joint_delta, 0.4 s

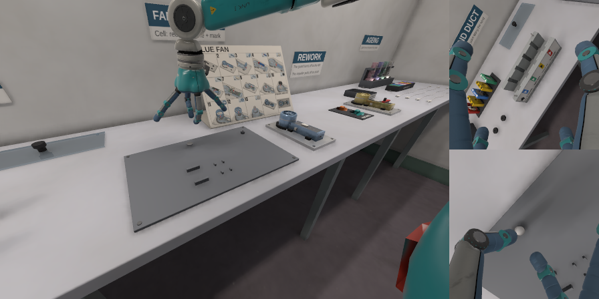R joints 79 53 -82 85 -93 73 58, 545 -257 86, 10 0 -99, -98 16 -10, 24, tips 0 -19 123, 96 0 109, 0 18 123, -96 0 109. L joints 11 64 62 144 -70 105 -65, 269 373 368, 69 -36 -62, -46 -89 1, 126, tips 0 73 123, 73 0 123, 0 -73 123, -73 0 123. Torso joints 440. Base. Head -38 32. Camera 148 -55 249, 67 -53 -52, -62 -79 0

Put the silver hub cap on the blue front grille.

R481409469378533496453502t500500500i501500499m500502501r499500499 L501501500498501500500500 T499 B500500500
